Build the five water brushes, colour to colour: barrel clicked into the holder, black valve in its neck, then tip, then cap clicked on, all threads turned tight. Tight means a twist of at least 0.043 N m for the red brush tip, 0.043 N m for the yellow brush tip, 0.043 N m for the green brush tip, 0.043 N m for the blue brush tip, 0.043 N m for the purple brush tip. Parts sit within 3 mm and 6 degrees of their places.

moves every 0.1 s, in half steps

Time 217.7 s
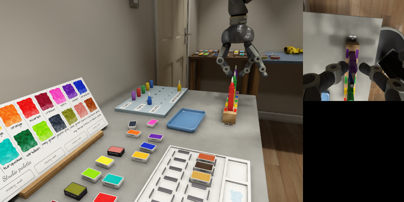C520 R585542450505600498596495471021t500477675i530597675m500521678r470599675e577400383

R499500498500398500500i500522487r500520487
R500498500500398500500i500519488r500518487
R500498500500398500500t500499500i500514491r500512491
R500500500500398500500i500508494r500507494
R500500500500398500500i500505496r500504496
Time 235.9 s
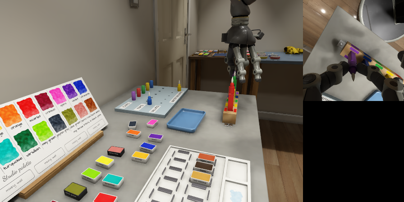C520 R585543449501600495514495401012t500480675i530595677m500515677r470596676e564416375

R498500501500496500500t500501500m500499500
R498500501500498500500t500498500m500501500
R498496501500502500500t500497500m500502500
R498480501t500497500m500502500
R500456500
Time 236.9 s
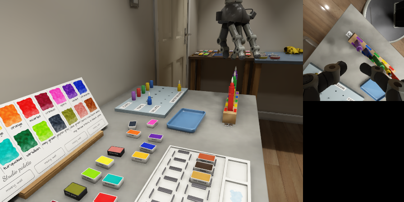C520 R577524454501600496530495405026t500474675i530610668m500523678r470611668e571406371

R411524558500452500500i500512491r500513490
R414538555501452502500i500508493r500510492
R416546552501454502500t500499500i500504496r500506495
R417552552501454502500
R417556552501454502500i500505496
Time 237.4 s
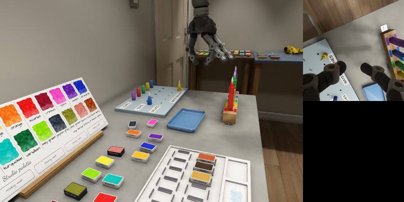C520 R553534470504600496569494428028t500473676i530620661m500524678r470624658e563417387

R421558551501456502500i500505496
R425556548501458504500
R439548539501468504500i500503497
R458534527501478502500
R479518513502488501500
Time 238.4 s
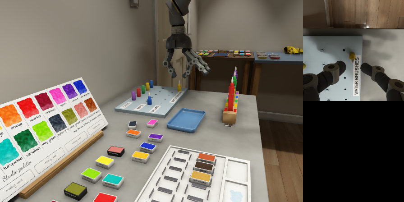C520 R534549481504600498590495456028t500473676i530625657m500524678r470624657e558433401

R500554500
R502556499t500504500m500497500
R502544499t500502499i500499501m500497499r500499501
R502528499t500503500i500500501m500498500r500500499
R500512500m500497500r500499500
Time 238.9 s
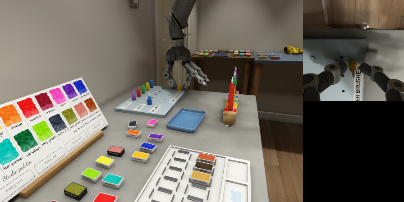C520 R534562481504600498590495456024t500475675i530625657m500522677r470624658e556440403

Rt500504499i500496504m500494498r500496503
R500500500t500501500i500499500m500499500r500501499
Ri500501499m500501501r500502499
R500500500500498500500t500502501m500499502
Rt500503501m500497501
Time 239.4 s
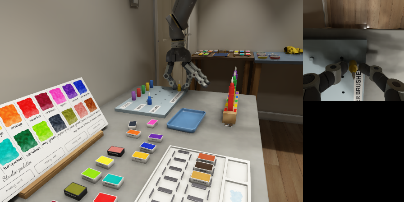C520 R534563481504600498590495457020t500477675i530624657m500520678r470625657e556440403

R500500500500498500500t500504500m500495500
Rt500505500m500494500
R502496499t500501499m500498499
R503480491502496499500t500504498i500498502m500493497r500498501
R503462476504488499500t500506497i500494506m500489495r500494505
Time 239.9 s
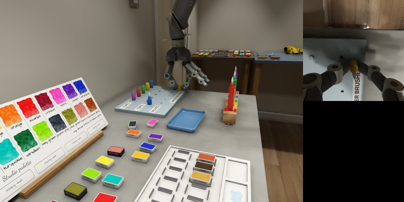C520 R535561481505600498591495459014t500479676i530625657m500517678r470624658e556439402

R504444457506476498500t500508497i500493506m500488495r500493506
R510436443508468498500i500492506r500492506
R516436435506464498500i500492506r500492506
R521440431506462498500i500492506r500492506e531426428
R526446427504462499500i500492505r500492505e538428430
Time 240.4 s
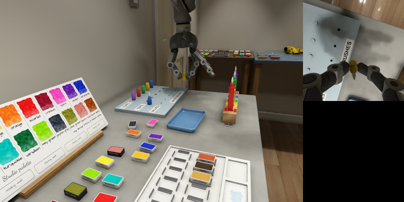C520 R538545465504600506599497487013t500480675i530613666m500516678r470613666e562419385

R533450423501464498500i500492505r500492505e546426438
R539456421501464496500i500492505r500492505
R545462422501462496500i500492505r500492505
R551470420499462496500i500492504r500492505
R555476419497464497500
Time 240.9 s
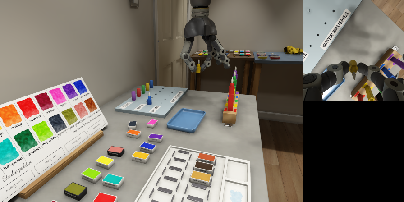C520 R549533444503600509597495523013t500480675i530601674m500516678r470601674e578399370

R559484418494464495500
R563490418494464495500i500496502r500499500
R566496420493464496500
R565504424493466496500
R550514445493476496500r500498500
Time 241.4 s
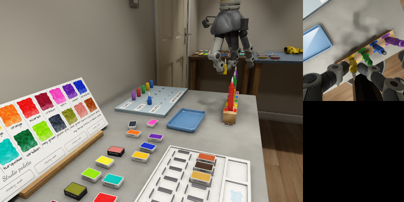C520 R567531421503600506583495555013t500480675i530595676m500516678r470598675e598385366

R531520466494486495500
R512516486r500497501
R503506497
hold
hold
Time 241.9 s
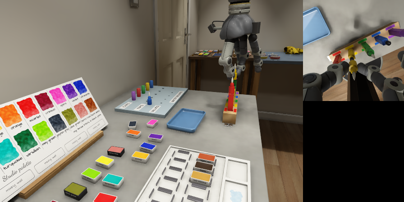C520 R571534417504600504579494560013t500480675i530595677m500516678r470595676e599384366

R500512500
R499522498
R499524498
R500520500498500501500
R502518499
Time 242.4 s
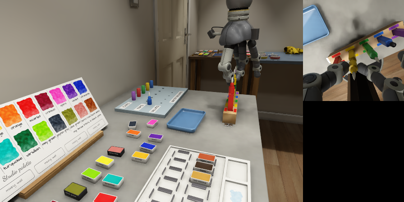C520 R571539416505600503580495560013t500480675i530595677m500516678r470594676e594387368

R502516499
R500510500
hold
hold
R500500500500508500500
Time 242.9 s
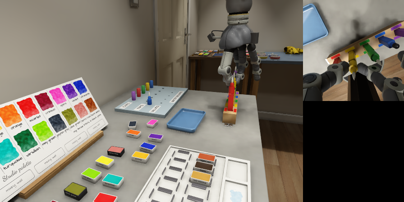C520 R571541416504600503580495560013t500480675i530595677m500516678r470594676e592388369

R500500500500524500500
R500500500500560500500
R500502500500592500500
R500502500500604500500
R500502500500606500500e466534456
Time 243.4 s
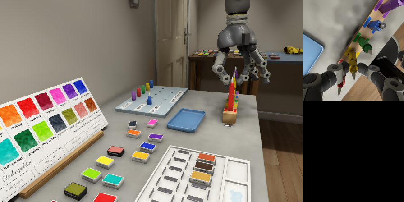C520 R571541416505600499600495501012t500480675i530595677m500516678r470594676e587392363

R501502502500608500500
R501502502499608498500
R501502502499606498500
R500502500500606500500
R502502499500608500500
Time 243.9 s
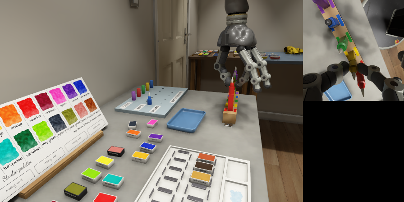C520 R571542416503600495552494415012t500480675i530595677m500516678r470594676e579402351

R502502501500600500500t500505498m500492497
R501502502500562500500t500502499m500497499
R502500499500514500500t500499500m500501500
R502500499500454500500t500498500m500502500
R502500499500406500500t500496500m500503500
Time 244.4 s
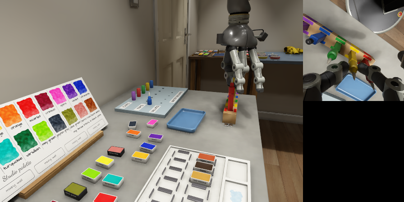C520 R571542416501600494520494402016t500479675i530595677m500518678r470594676e577406348

R502498499500388500500t500497500
R502498499502388499500
R499498498502388499500i500515492m500502500r500514493
R500498500500388500500i500520488m500502500r500520489
R500498500500388500500i500521487r500522486
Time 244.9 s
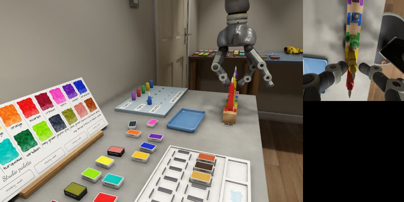C520 R571541416505600498596495473021t500476675i530606671m500521678r470605671e585395358

R500498500500388500500i500516489r500516489
R500500500500390500500i500511491m500501500r500512491
R500500500500398500500t500503500i500508494m500496500r500508494
R500500500500438500500
Rt500504500m500495500
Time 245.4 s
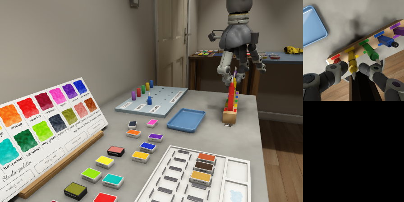C520 R571541417504600503580495560018t500478675i530623658m500519678r470624658e592388368

R500500500500502500500t500504500m500495500
R501500502500508500500m500495500
R502500501500514500500t500501500m500497499
R502500499500526500500t500503499i500496503m500493497r500499501
R500502500500558500500t500506497i500493506m500490495r500494505
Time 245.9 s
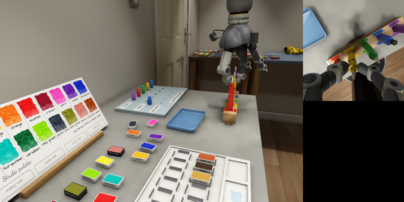C520 R571541417505600503586495551014t500479676i530624658m500516678r470623658e591388367

R500502500500590500500t500507497i500492506r500490508
R500502500500604500500t500508497i500492506m500489496
R500500500500606500500i500492506r500492506
R500500500500606500500i500492505r500492505
R500502500500606500500i500492505r500492505
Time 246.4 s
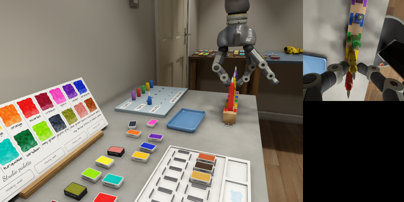C520 R571541416505600498591495459012t500480675i530612667m500516677r470611668e584396357

R500500500500604500500i500492505r500492505
R500500500500604500500t500507498i500492505r500492505
R500502500500606500500i500492504r500493504
R500500500500598500500t500505498i500495503m500492497r500497502
R500500500500560500500t500502499i500502499m500497499r500502499
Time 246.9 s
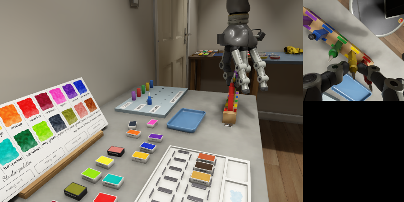C520 R571541416501600495514495401013t500480675i530600673m500516678r470601674e577407346

R502502499500514500500t500499500i500505497m500501500r500504497
R502500499500454500500t500498500m500502500
R502500499500406500500t500497500m500503500
R500500500500388500500r500502499
R500498500500386500500t500498500i500501500r500501500
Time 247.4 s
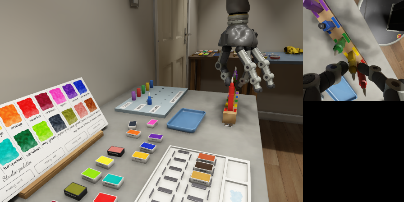C520 R571542416503600496559495420019t500477675i530605670m500519678r470605671e580401351

R500498500500388500500t500499500i500505497m500502500r500505497
R501498502500388500500i500512493m500502500r500511492
R501498502500388500500i500514490m500502500r500514490
R500500500500390500500i500513491m500502500r500513490
R500500500500390500500i500508493r500509493
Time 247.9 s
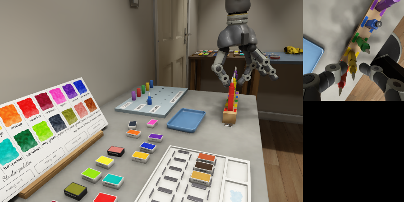C520 R571541417505600501599495515022t500476675i530619661m500521678r470618662e588391363

R500500500500396500500t500503500i500505495m500496500r500506495
R500498500500438500500t500504500
hold
Rt500499500m500495500
Rm500496500
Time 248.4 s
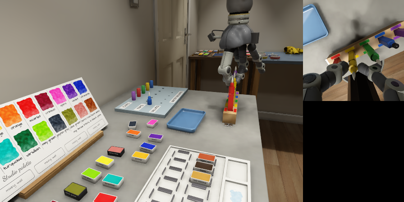C520 R571541416504600503580495560016t500479676i530619662m500518678r470624657e592388368

Rt500501500m500499500
Rt500504499i500504496m500496498r500498502
R500502500500502500500t500508498i500501500m500492496r500493506
R500502500500512500500t500508498i500496503m500489496
R500500500500528500500i500494505m500490496r500492506
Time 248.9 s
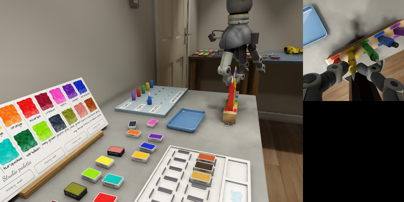C520 R571541417504600503582495557013t500479675i530618663m500516677r470619662e591388368

R500500500500560500500i500492506r500492506
R500502500500590500500i500492506r500492506
R502502499500604500500i500493505r500492505
R502502499500606500500r500492505
R500502500500606500500i500499501r500492505
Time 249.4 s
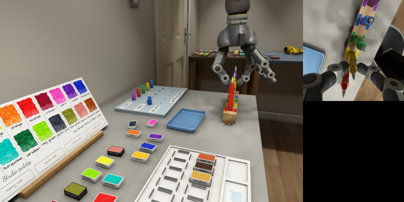C520 R571541416505600499597495478012t500480676i530608670m500516677r470607670e585394359

R499502498500606500500r500492505
R500502500500604500500r500492504
R500502500500604500500
R500502500500606500500
R500502500500600500500t500505498m500492497r500498501
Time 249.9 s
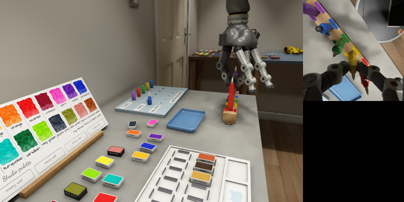C520 R571542416502600495532495406012t500480676i530607671m500516677r470598675e578404348

R502502499500562500500t500502499i500501500m500497499r500501500
R502502499500514500500t500499500m500501500
R502500499500454500500t500498500m500502500
R500500500500406500500t500496500i500500501m500503500
R500500500500388500500t500497500i500498502
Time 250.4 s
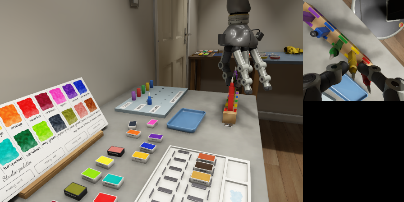C520 R571542416502600496540495409017t500478676i530608670m500518678r470599675e579404349

R500498500500386500500i500499501
R502498499499388498500i500507495m500502500r500511494
R502498499499388498500m500503500r500516490
R500500500500388500500i500514489r500516490
R501500502500388500500i500510492r500513491
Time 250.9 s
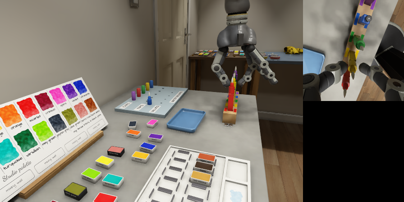C520 R571541416505600500600495494022t500476676i530613667m500521678r470612667e586393360

R501500502500390500500i500507494r500511491
R500500500500398500500t500504500i500509492m500497500r500508493
R500498500500438500500
Rt500504500m500496500
R500500500500502500500t500499500m500496500
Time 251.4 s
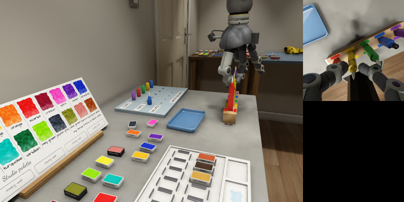C520 R571541417504600503579495560018t500478676i530620661m500519678r470622660e592388368

R500500500500508500500m500496501
R502500499500514500500m500496500
R500500500500526500500t500501500m500499500
R500502500500558500500t500505499i500503498m500496498r500501499
R499502498500590500500t500508498i500499501m500492496r500497502
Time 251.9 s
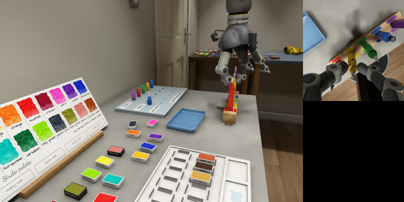C520 R571541417505600502592495538015t500478676i530621660m500516678r470622659e590390366

R499502498500604500500t500508497i500494505m500490495r500493506
R500502500500606500500t500508498i500492506m500489496r500492506
R501502502500606500500i500491507r500494505
R500500500500606500500t500507498i500493505r500495504
R500500500500604500500i500492505r500494504
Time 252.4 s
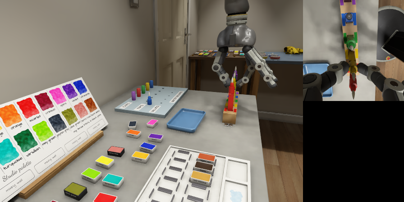C520 R571542416504600497581495441013t500480676i530612667m500516678r470611668e582398355

R500502500500604500500i500495503r500496503
R500502500500606500500i500495503r500498501
R500500500500598500500t500505498i500497502m500492497
R502500499500560500500t500502499i500499500m500497499r500502499
R502502499500514500500t500499500i500502499m500501500
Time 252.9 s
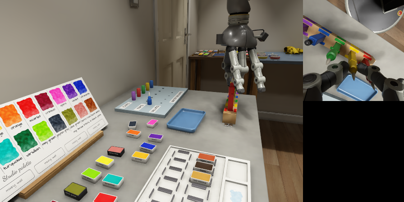C520 R571542416500600495506495400013t500479676i530605672m500516678r470604673e576408345

R502500501500454500500t500498500m500502500
R500500500500406500500t500497500m500503500
R500500500500388500500t500497500m500503500
R500498500500386500500
R500498500500388500500t500499500i500505497m500502500r500505497
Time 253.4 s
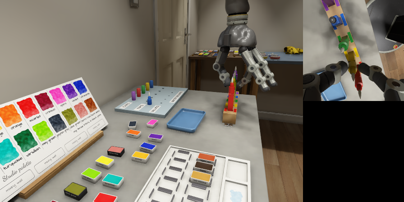C520 R571542416504600497576495435021t500476676i530608670m500520678r470607671e581399354

R501498502500390500500i500510493m500502500r500510493
R500498500500390500500i500513490r500508494
R500500500500388500500i500511491
R500500500500388500500i500505496r500505496
R500500500500398500500t500504500i500506494m500496500r500511490
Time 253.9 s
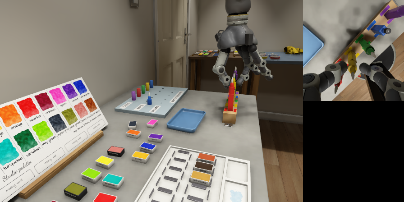C520 R571542417505600502593495536023t500476676i530620661m500522678r470613666e589390365

R502500499500438500500t500505500
R502498499500482500500m500496500
R500498500500502500500t500499500m500495500
R500500500500508500500
R500500500500514500500t500503499i500505496m500497499r500506495
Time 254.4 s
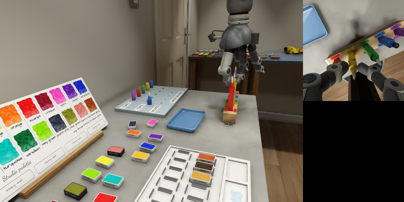C520 R571541416504600503581495559016t500478676i530619662m500517678r470619662e591388368

R500500500500526500500t500507498i500503498m500494497r500503497
R500502500500558500500t500510497i500498502m500490495r500498501
R500502500500590500500i500493506r500492506
R500502500500604500500i500492506m500490496r500492506
R502502499500606500500i500491507r500492506
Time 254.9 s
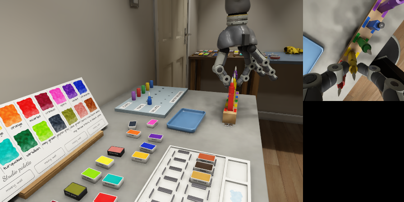C520 R571542416505600500600495499013t500480676i530615665m500516677r470615664e586393361

R500502500500606500500i500494504m500489496r500492505
R500502500500606500500r500492505
R500502500500606500500i500499501r500492505
R500502500500604500500i500496502r500492505
R500500500500604500500i500495503r500492505
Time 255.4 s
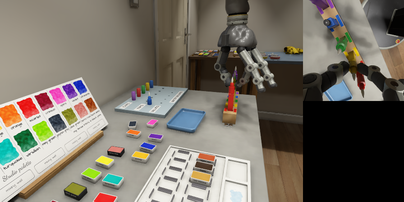C520 R571542416503600496551495414013t500480675i530608670m500516677r470604672e579403351

R502500499500598500500
R502502499500560500500i500496502r500496502
R500502500500520500500
hold
Ri500497501r500498500
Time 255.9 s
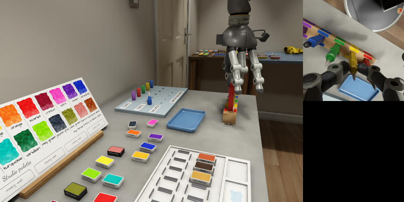C520 R571542416500600495505495400013t500480675i530601674m500516677r470597676e576408345

Rt500505498m500492497r500499500
R500500500500500500500t500502499i500500501m500497499
R500500500500494500500t500499500i500502499m500501500r500502500
R500500500500452500500t500498500m500502500
R502500501500408500500t500497500m500503500
R502500501500390500500
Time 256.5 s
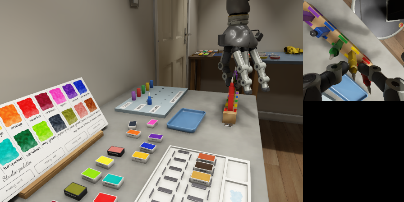C520 R571542416502600495540495409017t500478676i530601674m500519677r470598675e578404349

R500498500500386500500r500499500
R500498500500388500500i500507496m500501500r500507496
R500498500500388500500t500499500i500515491m500502500r500514492
R500498500500388500500i500516489r500516490
R500500500500390500500i500514490r500514490
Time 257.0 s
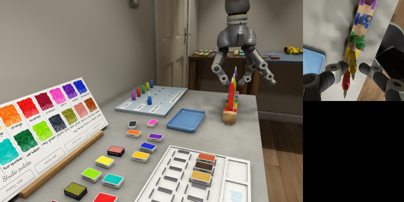C520 R571542416505600500600495494022t500476676i530614666m500521677r470609669e586393361

R500500500500390500500i500510492r500511492
R500500500500396500500t500504500i500508493m500497500r500512490
R502500499500438500500r500508493
Rt500504500m500496500
R500500500500502500500t500499500m500496500
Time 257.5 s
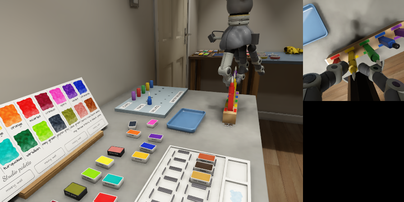C520 R571542416504600503580495560017t500479676i530621660m500519678r470621661e591388369

R500500500500506500500m500496501
R500500500500514500500t500501500m500501500
R500500500500526500500t500504499i500503498m500497498r500503497
R500500500500558500500t500508498i500499501m500492496r500499500
R500500500500590500500t500508497i500494505m500489496r500496503
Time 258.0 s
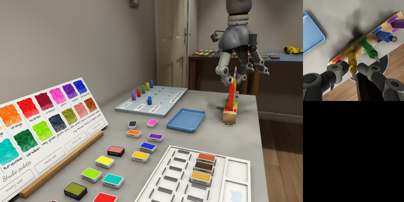C520 R571542416505600502592495538014t500479676i530622659m500517677r470618662e589390366

R500502500500604500500i500492506r500494505
R500502500500606500500i500491507r500495503
R500500500500606500500t500507498i500492506r500497502e470538455
R500500500500606500500i500492505r500497502
R500500500500604500500i500494504r500493504
